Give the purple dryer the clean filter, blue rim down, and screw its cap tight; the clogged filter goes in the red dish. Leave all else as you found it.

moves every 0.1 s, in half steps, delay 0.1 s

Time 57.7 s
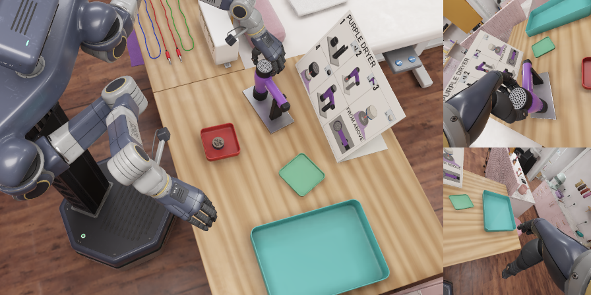C566 R481769330500600500594500466096t515488623i521606624m504606625r487607622l472604602e437757397 L536819464500600501423499564052t515487625i521420625m504420625r488427621l472424609e448758513

L498502499500598500500e568540460
L496502499500604500500
L498502499500606500500e590504432
L498502499500604500500
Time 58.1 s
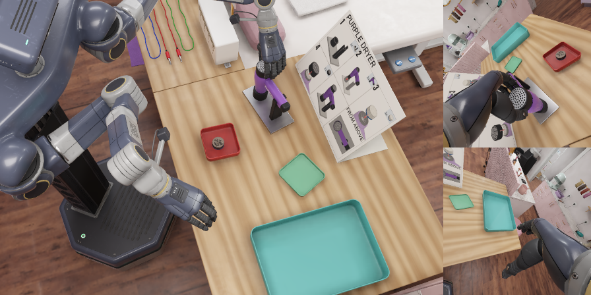C566 R480769330500600500594500466096t515488623i521606624m504606625r487607622l472604602e437757397 L536820464500600501483499599052t515487625i521420625m504420625r488427621l472424609e460767506

L498500499500600500500
L496500499500584502500e575486413
L495500497500560502500
L498500499502532500500
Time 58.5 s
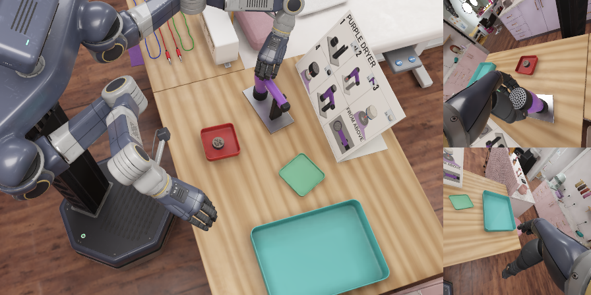C566 R481769330500600500594500466096t515488623i521606624m504606625r487607622l472604602e437757397 L536820464501600499553500585052t515487625i521420625m504420625r488427621l472424609e478764489

L496500499
hold
L496500499500500502500
hold
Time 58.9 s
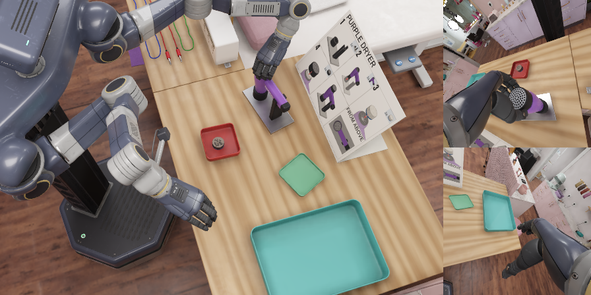C566 R480769330500600500594500466096t515488623i521606624m504606625r487607622l472604602e437757397 L536820464501600500564500577052t515487625i521420625m504420625r488427621l472424609e481764485

hold
Lt500490499i500506500m500503500
Lt500497500i500502500m500501500
L498500499500498500500t500501500i500499500m500499500r500499500l500499500
L498500499500492500500t500502500i500498500m500498500r500497500l500497500
